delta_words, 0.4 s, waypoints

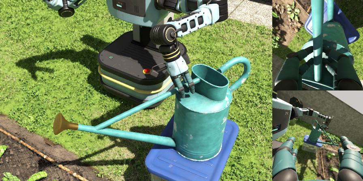R -349 632 1400, 80 7 -60, -52 -43 -74, 112, tips 19 -66 131, 19 66 131, -19 66 131, -19 -66 131. L 155 757 870, 37 90 -22, -17 29 94, 14, tips 19 17 131, 19 -14 131, -19 -14 130, -19 16 131. Camera 1310, -2 65 76, 100 3 0

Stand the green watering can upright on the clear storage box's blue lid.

R up 1 tipaway 0r500500500 L left 15 up 37 away 9 tipaway 0 open 50t500524500i500475501m500474501r500525500
